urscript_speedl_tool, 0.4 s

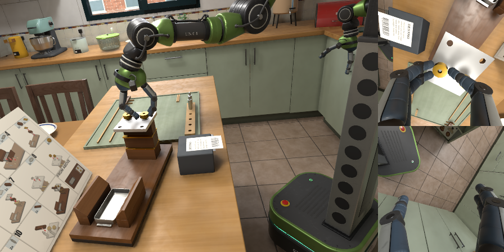R 685 431 1313, -25 91 34, -54 -42 73, 126, tips 0 -75 146, 12 74 147, -12 74 147. L -183 337 746, 12 99 2, -97 12 -19, 26, tips 0 22 144, 12 -22 146, -12 -21 146. Base. Camera 1386, -5 47 88, 99 11 0

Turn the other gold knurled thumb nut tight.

speedl(in_tool([0.000, 0.000, 0.000, 0.00, 0.00, 0.00]), a=5) # right
rq_move(0) # right
set_thumb([0.000, 0.000, 0.000]) # right
set_index([0.000, 0.000, 0.000]) # right
set_middle([0.000, 0.000, 0.000]) # right
speedl(in_tool([-0.001, -0.002, 0.003, 0.00, 0.00, 0.00]), a=5) # left
rq_move(202) # left
set_thumb([0.000, 0.000, 0.000]) # left
set_index([0.000, 0.000, 0.000]) # left
set_middle([0.000, 0.000, 0.000]) # left
set_base([0.000, 0.000, 0.000])
